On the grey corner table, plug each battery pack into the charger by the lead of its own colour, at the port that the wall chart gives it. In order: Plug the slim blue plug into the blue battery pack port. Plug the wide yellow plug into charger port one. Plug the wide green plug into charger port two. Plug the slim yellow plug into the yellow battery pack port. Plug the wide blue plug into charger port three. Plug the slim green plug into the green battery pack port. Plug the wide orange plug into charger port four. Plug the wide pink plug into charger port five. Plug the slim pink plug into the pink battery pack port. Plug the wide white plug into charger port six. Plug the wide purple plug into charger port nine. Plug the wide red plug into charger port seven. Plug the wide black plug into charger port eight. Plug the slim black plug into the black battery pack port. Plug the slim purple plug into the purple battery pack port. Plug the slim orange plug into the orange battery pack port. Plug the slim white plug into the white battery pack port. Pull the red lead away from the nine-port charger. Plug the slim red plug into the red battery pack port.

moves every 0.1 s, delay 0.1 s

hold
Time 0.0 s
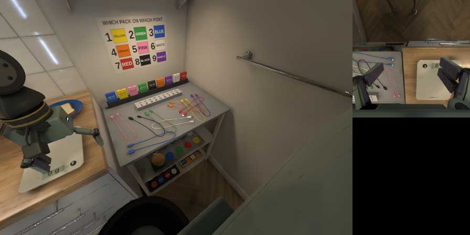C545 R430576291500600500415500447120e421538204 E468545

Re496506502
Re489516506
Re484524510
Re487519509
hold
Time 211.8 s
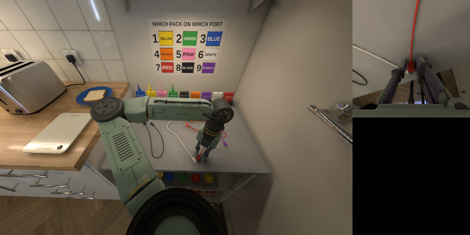C545 R531624317485598487585507448022e450564319 E501545

hold
hold
hold
hold
hold
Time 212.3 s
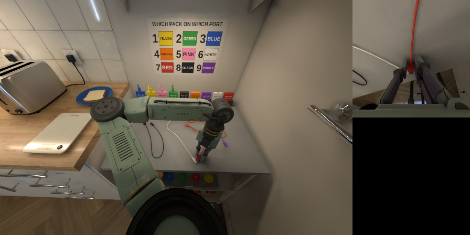C545 R531624317484598487585507448017e450564319 E501545

R499496500
R499490500500498501500
R500479501502494500500
R500471504506490499500
R500468513515482499500e495469488
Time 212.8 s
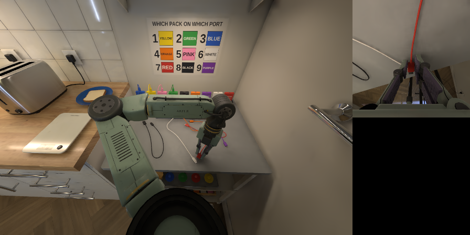C545 R530617317486598490589508455017e449560317 E501545

R500471523524476499500
R500475531529473500500
R500479537530472501500
R500484543529475502500
R500487548530478504500e522481508
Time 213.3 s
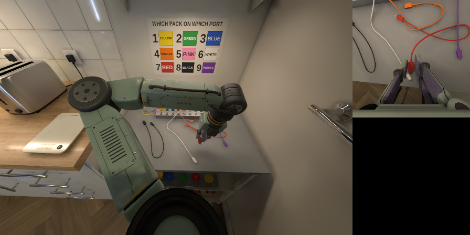C545 R530604334481594529598519505017e452542313 E501545

R500490552531484505500e526489512
R500494552531490505500e525490511
R500497553530498505500e517500510
R501498554531505504500e507511510
R501499553531512503500e495514504
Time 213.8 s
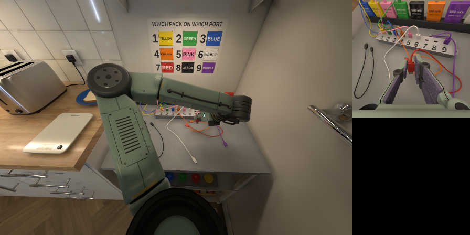C545 R530601361469566569595515529016e462540318 E501545

R502500549531518501500e481521499
R502504543530522498500e471525493
R502511538529524496500e467527490
R502516530527525494500
R503520522523524493500
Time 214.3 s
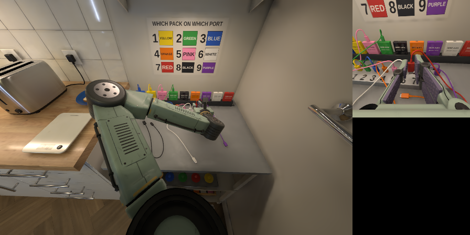C545 R532604382501521598600502499016e450552316 E501545

R502519512515519495500
R501516504507513498500
R500510500502507500500
R500507500500504500500
hold
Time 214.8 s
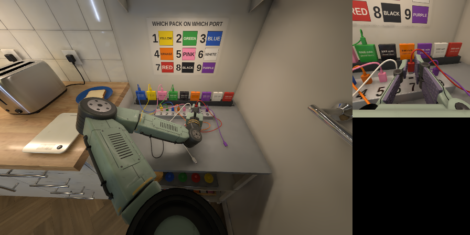C545 R532610386522507597598499478016e443560312 E501545

R500502500
hold
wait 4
R500503500500499500500
R500506499500498500500
R500507499
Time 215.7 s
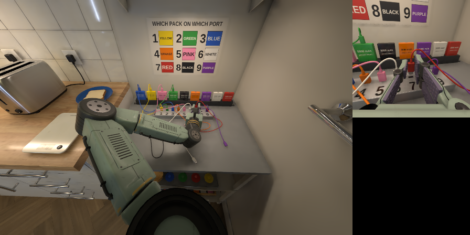C545 R532611386522507597598499478016e443561312 E501545

R500506499500499500500
R500505500
R500506500
R500508500
R500511500
